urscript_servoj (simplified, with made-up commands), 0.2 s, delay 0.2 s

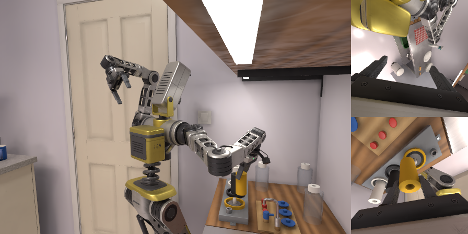R joints 103 125 -94 131 -71 99 95, 181 -397 175, -2 34 -94, -100 -9 -1, 49. L joints 165 -8 -3 94 131 -98 -9, -171 33 559, 2 -64 -77, -1 -77 64, 110. Torso joints 404. Base. Camera -757 -964 586, 67 73 -12, 73 -68 -2
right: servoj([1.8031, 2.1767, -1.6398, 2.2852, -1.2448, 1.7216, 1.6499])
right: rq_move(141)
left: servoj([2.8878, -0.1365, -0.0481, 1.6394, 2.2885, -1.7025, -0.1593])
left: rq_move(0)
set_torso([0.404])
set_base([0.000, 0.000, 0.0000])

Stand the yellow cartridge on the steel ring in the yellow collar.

right: servoj([1.7536, 2.2618, -1.6186, 2.3749, -1.2290, 1.7197, 1.5897])
right: rq_move(154)
left: servoj([2.8906, -0.1346, -0.0471, 1.6279, 2.2887, -1.7094, -0.1656])
set_torso([0.401])
set_base([0.000, 0.000, -0.0004])
